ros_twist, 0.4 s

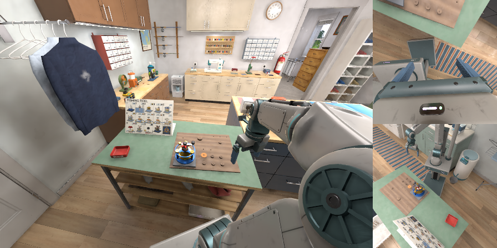R 279 -228 1122, 0 0 -100, 0 -100 0, 110. Base. Camera 24 121 1540, 78 -26 -57, -31 -95 0

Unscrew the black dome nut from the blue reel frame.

twist: {linear: {x: 0.042, y: 0.058, z: -0.004}, angular: {x: -0.02, y: 0.00, z: 0.04}}
gripper: {position: 0.110}
cmd_vel: {linear: {x: 0.000, y: 0.000}, angular: {z: 0.000}}
